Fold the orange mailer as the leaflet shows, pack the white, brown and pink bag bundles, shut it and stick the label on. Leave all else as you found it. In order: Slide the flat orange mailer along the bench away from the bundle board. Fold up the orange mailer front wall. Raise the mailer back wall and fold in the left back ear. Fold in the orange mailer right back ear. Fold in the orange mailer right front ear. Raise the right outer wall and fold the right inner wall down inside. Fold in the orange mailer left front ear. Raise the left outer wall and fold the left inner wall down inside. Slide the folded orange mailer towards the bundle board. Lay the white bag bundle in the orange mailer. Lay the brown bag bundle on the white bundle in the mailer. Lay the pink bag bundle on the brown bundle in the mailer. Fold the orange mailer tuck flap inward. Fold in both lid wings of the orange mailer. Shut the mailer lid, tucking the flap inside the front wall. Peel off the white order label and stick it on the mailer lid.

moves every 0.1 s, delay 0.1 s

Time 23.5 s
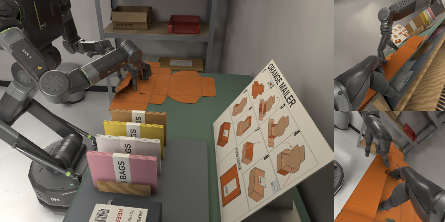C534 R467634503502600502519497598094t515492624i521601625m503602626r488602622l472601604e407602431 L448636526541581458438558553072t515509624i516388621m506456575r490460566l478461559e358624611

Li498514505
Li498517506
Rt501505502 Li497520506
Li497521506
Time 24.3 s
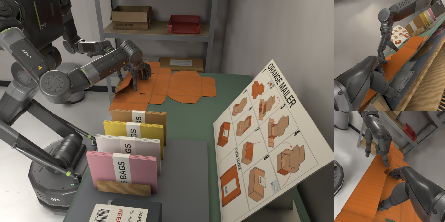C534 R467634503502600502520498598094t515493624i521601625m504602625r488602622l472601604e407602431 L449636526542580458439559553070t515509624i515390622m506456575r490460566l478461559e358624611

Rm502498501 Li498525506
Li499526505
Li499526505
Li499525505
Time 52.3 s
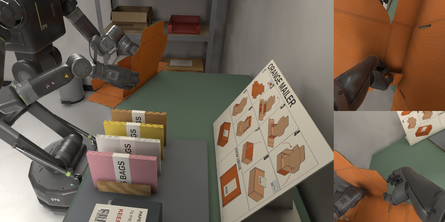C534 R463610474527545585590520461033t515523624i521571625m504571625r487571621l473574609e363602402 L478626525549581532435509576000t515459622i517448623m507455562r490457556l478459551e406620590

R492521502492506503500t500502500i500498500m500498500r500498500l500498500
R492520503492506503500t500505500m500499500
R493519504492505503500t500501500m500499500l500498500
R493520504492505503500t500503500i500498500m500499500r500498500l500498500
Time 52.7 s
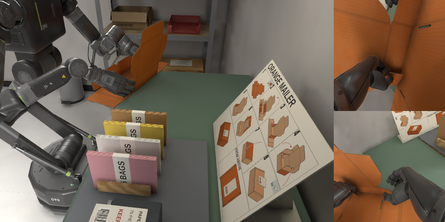C534 R460618474531554578586519452030t515525624i521569625m504570625r487570621l473572609e359607406 L478626525549581532435509576000t515459622i517448623m507455562r490457556l478459551e406620590

R494519504493505503500t501511498i500494499m500496500
R497511503496503502500t500501500i500499500m501500500
R500503502t500508498i500496499m500497499
Rt499495501i500502501m500500501
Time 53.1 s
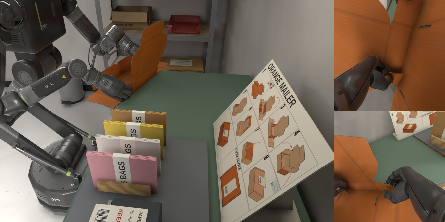C534 R457626475534562570582517445021t515531623i521566625m504568625r487568621l473570609e358612411 L478626525549581532435509576000t515459622i517448623m507455562r490457556l478459551e406620590

Rt500498501i500500501m500498500r500498500l500497500
Rt500500502i500497501m500496501r500496500l500495500
R500500501t500503501i500495500m500495500r500496500l500495500
Rt500504500i500494500m500495500r500496500l500495500 Li508531479
Rt500506500i500494500m500494500r500496500l500495500
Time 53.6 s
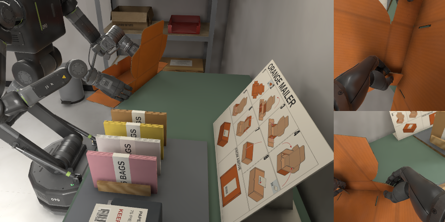C534 R457626475534562570582517445017t515531625i521563626m504563626r487565621l472566609e358612411 L478626525549581532435509576000t515459622i517448623m507455562r490457556l478459551e406620590

Ri500494500m500495500r500496500l500495500
Rt500505500i500493500m500495500r500496500l500495500
Rt500506500i500493500m500494500r500496500l500495500
Rt500506500m500494500r500496500l500495500
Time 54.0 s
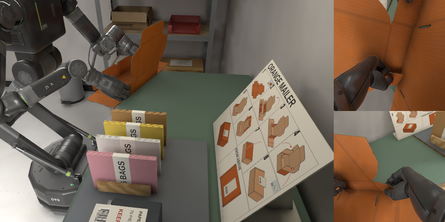C534 R457626475534562570582517445005t515537625i521556626m504557626r487560621l472559609e357612411 L478626525549581532435509576000t515459622i517448623m507455562r490457556l478459551e406620590

Rt500506498i499494498m500498499r500494500l500493500
R501500501t502520491i498487494m500496497r500491500l500494500
R506500499499498501500t504533482i498481490m501493495
R511499497497497501500t505535480i498478489m501491495r501493498
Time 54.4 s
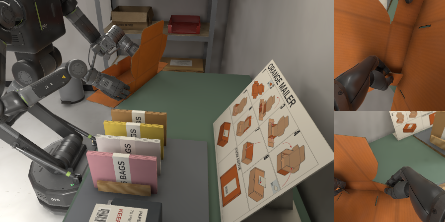C534 R457626475534562570582517445000t515540625i521553626m504554625r487553622l472552609e358612411 L478626525549581532435509576000t515459622i517448623m507455562r490457556l478459551e406620590

R513499496497497500500t505535480r502493497l501499500
R513498496498497500500e512492495
R513498497498497501500e513492495
R513498497497498501500t504534481e513496499
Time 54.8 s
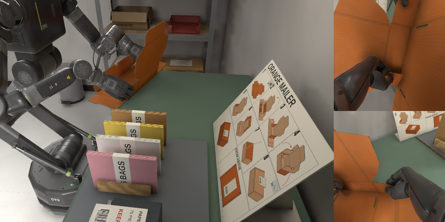C534 R462626473530565570584516449000t516541624i522553626m505553625r487552622l473550609e362609409 L479626525549581532435509576000t515459622i517448623m507455562r490457556l478459551e406620590

R513498498496502500500e513502504
R512498499495505500500
R511498501495508501500
R510498502495512501500r501492496
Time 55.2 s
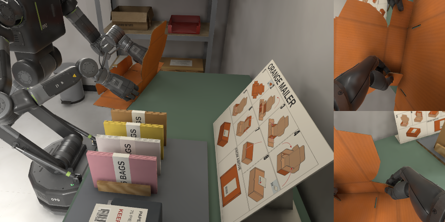C534 R467626471531569565583513447000t515541624i522553626m505553625r487552623l473550609e368609410 L479626525550581532435510576000t515459622i517448623m507455562r490457556l478459551e406620590

R508498504495515501500
R506498507495516501500
R504499509495517500500t505534481i497479490r502490495
R503500511496517500500
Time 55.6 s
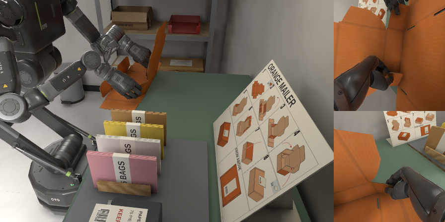C534 R470625472542574553571510430000t515541624i522552626m505553625r486553623l473550609e373615419 L479626525550581532435510575000t515459622i517448623m507455562r490457556l478459551e406620590

R501501513497517500500
R500502515497517499500
R498503516497517499500
R498503515498516500500e511508531
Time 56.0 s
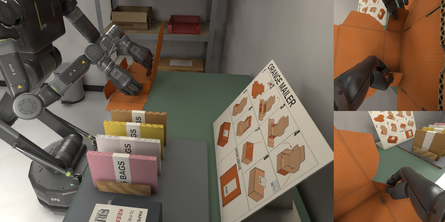C534 R471625476555575537552504415000t515541624i521553626m505553625r487552622l473550609e378621433 L478626525550581532435510575000t515459622i517448623m507455562r490457556l478459551e406620590

R499503511499510501500
R501503505500504501500
Ri498477489m500493497
hold
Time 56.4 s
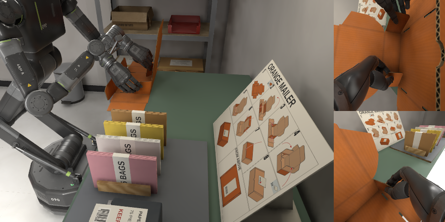C534 R470625479560575526538502407000t516541624i521553626m505552624r487550621l473550609e381624441 L478626525549581532435510575000t516459622i517448623m507455562r490457556l478459551e405620590

hold
R500503502 L498509501
R499504502 L497510501
R499504502 L497510500
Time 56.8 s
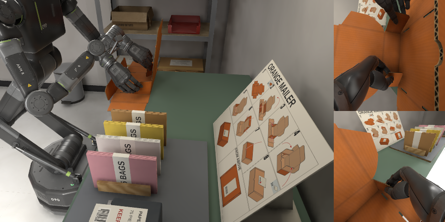C534 R470625479560575526537502407000t516541624i522553626m504552625r487550621l473550609e380624441 L478626525549581532435510575000t516459622i517448623m507455562r490457556l478459551e405620590

R498503502t502526487i497482492m500495497r501495498 L497510500
R498502504501498501500t500509497i499494498m500498499r500498499
R497501505501497501500t499500500i499500500m500501500r500501500
R496499506502496501500t498500500i498501500m500502501r500503500l500502500 L498509501
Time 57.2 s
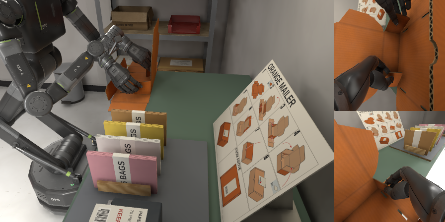C534 R469626480560575527539503408000t518539624i524554626m504552625r487548621l473550609e379624441 L478626525549581532435510575000t516459622i517448623m507455562r490457556l478459551e405620590

R496499506502496501500t499502499i499499499m500501500r500502501l500501500
R496498505502494501500t499501499i499499499m500501500r500501500l500501500 Lt508477489
R496498505503491502500t499500499i499500499m500502500r500502500l500502500
R496498505504490502500t499493499i499507498m500508500r500510500l500510500
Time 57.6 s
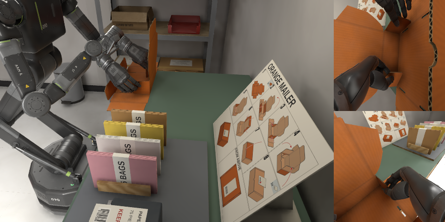C534 R467625482557575533544506410002t517538624i523557627m504553625r487551622l473551609e378624440 L477627525549581532435509576000t516459622i517448623m507455562r490457556l478459551e405620590

R496498506505489501500t499497499i499502498m500503500r500507500l499507500
R495498506505489501500t499492500i499505498m500507500r500509500l500511500
R496498505504489502500t499495501i499503499e497495485
R497498506504489502500t499491501i498508499m500510501r500510500l499511500e499494486
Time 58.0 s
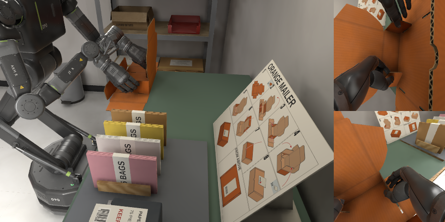C534 R465625485548574548559513420017t516531624i521565625m504561625r487561621l472562609e376623435 L477627525549581532435509576000t516459622i517448623m507455562r490457556l478459551e405620590

R498498506504490502500t500496500i499504499m500505500r500505500l500506500e498495488
R497499506504490502500t500493500i499507499m500508500r500508500l500508500e498495489
R497499506504490502500t500497500i500503500m500503500r500503500l501503500
R498499506504490502500t500492500i500507500m500507500r500507500l500507500
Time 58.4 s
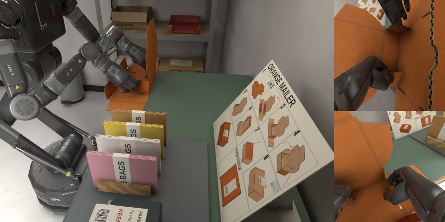C534 R463624488537572559570520431033t515524624i520574624m504570625r487570621l472572610e375621430 L477627525549581532435509576000t517459622i517448623m507455562r490457556l478459551e404620590

R499498506504490501500t500496500i501503500m500504500r500504500l500504500
R500498506504490501500t500493500i501507500m500508500r500508500l500508500
R501499506504490501500t500497500i501503500m500503500r500504500l500504500
R502499507504490502500t500493500i501507500m500507500r500507500l500507500
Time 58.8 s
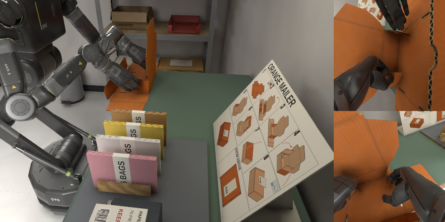C534 R462623490527569568579525444047t515517624i520581624m504577625r487577621l472579610e375619426 L477627525549581532435509576000t517459622i517448623m507455562r490457556l478459551e404620590

R502499507503490502500t500497500i501503501m500503500r501503500l500503500
R503499507503492500500t500494500i500506501m500506500r501506500l500506500
R504499507504494499500t500497500i500502501m500502500r500502500l500502500
R504500507503496499500t500494500i500505500m500506500r500506500l501505499
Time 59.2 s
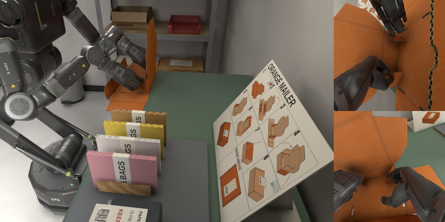C534 R462623494517565574585528456059t515511624i521588625m504583625r488583621l472586610e376617423 L477627525549581532435509576000t517459622i517448623m507455562r490457556l478459551e405620590

R506501507502497498500t500497500i501502500m500503500r500503500l501502499
R506500508503497498500t500494500i501506500m500506500r500506500l500505499
R506500507503497498500l500504499
R504500504 Lt507477490
